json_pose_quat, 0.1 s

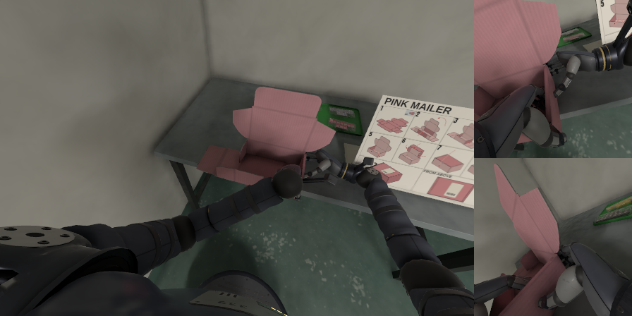R 581 -88 53, -37 89 -25, 90 41 13, 83, tips 12 -5 123, 20 95 125, 4 93 125, -12 89 121, -28 90 109. L 492 -90 25, 5 -32 -95, -99 -17 0, 68, tips 15 -5 124, 16 -89 125, 4 -86 125, -13 -83 122, -28 -84 109. Base. Head 16 51. Camera 123 21 584, 60 18 -78, 28 -96 0
{"right": {"position": [0.581, -0.088, 0.053], "rotation": [0.485, -0.393, -0.686, -0.374], "gripper": 0.083, "thumb": [0.012, -0.005, 0.123], "index": [0.020, 0.095, 0.125], "middle": [0.004, 0.093, 0.125], "ring": [-0.012, 0.089, 0.121], "little": [-0.028, 0.090, 0.109]}, "left": {"position": [0.492, -0.090, 0.025], "rotation": [0.108, 0.754, -0.636, 0.125], "gripper": 0.068, "thumb": [0.015, -0.005, 0.124], "index": [0.016, -0.089, 0.125], "middle": [0.004, -0.086, 0.125], "ring": [-0.013, -0.083, 0.122], "little": [-0.028, -0.084, 0.109]}, "base": [0.000, 0.000, 0.000], "head": [0.287, 0.889]}

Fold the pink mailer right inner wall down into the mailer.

{"right": {"position": [0.580, -0.084, 0.052], "rotation": [0.484, -0.395, -0.683, -0.379], "gripper": 0.069, "thumb": [0.015, 0.000, 0.125], "index": [0.021, 0.093, 0.125], "middle": [0.004, 0.092, 0.125]}, "left": {"position": [0.492, -0.098, 0.024], "rotation": [0.114, 0.747, -0.643, 0.124], "gripper": 0.066, "thumb": [0.015, -0.007, 0.125], "index": [0.021, -0.088, 0.125], "middle": [0.004, -0.087, 0.125]}, "head": [0.286, 0.889]}
